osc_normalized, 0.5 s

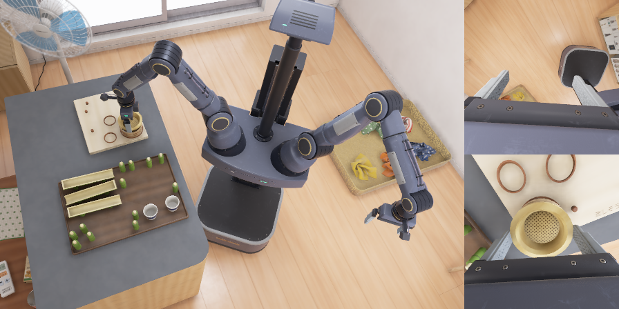R 88 -572 95, 0 0 -100, -94 -34 0, 102. L 306 497 275, 0 0 -100, 0 -100 0, 110. Camera 938 -37 1509, -51 -4 -86, -27 95 12

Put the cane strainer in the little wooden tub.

[0.006, -0.004, -0.071, 0.000, 0.000, 0.000, -0.68, 0.000, 0.000, 0.000, 0.000, 0.000, 0.000, -1.00]
